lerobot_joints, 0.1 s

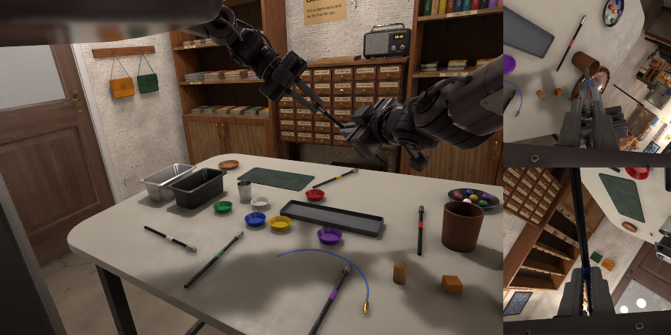R joints 43 48 -87 92 9 11 15, 541 -30 239, 53 80 -26, -75 30 -60, 8. L joints 72 51 -95 100 -29 9 -6, 527 43 293, 22 -73 -65, 53 -46 71, 11. Torso joints 929. Base. Camera -80 -321 422, 67 65 -36, 66 -74 -9
{"right_j1.pos": 42.7, "right_j2.pos": 47.6, "right_j3.pos": -86.6, "right_j4.pos": 92.0, "right_j5.pos": 9.4, "right_j6.pos": 10.8, "right_j7.pos": 15.4, "right_grip.pos": 7, "left_j1.pos": 72.1, "left_j2.pos": 50.7, "left_j3.pos": -94.6, "left_j4.pos": 99.8, "left_j5.pos": -29.1, "left_j6.pos": 9.1, "left_j7.pos": -5.6, "left_grip.pos": 10, "t1.pos": 929.3, "forward.pos": 0.0, "left.pos": 0.0, "turn_left.pos": 0.0}

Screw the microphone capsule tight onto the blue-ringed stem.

{"right_j1.pos": 42.7, "right_j2.pos": 47.5, "right_j3.pos": -86.6, "right_j4.pos": 91.9, "right_j5.pos": 9.4, "right_j6.pos": 10.8, "right_j7.pos": 15.4, "right_grip.pos": 0, "left_j1.pos": 77.1, "left_j2.pos": 50.3, "left_j3.pos": -101.2, "left_j4.pos": 100.0, "left_j5.pos": -25.5, "left_j6.pos": 10.2, "left_j7.pos": -31.8, "left_grip.pos": 8, "t1.pos": 930.0, "forward.pos": -0.2, "left.pos": -0.1, "turn_left.pos": 0.0}
